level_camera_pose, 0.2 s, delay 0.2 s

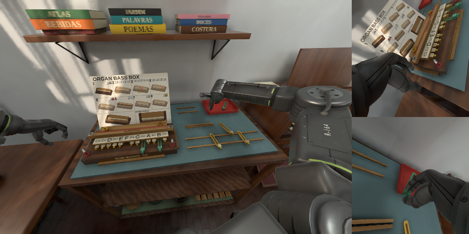R 215 414 586, 1 100 5, 27 -5 96, 19, tips 12 23 104, 20 54 105, 5 54 105, -8 36 47, -18 35 43. L -467 367 297, 0 100 0, -49 0 -87, 32, tips 12 -17 104, 20 -62 105, 5 -61 105, -8 -34 55, -18 -32 50. Base. Head -24 40. Camera 519, 0 64 76, 100 0 0
R554604397501600505527495596019t500500500i500500500m500500500r500500500l500500500 L383592324500600500451500413032t500500500i500500500m500500500r500500500l500500500 B500500500 E500500

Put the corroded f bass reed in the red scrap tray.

R575607418502600504543495590004t501517495i499492498m500490496 Lm500501500l501500500 E501500
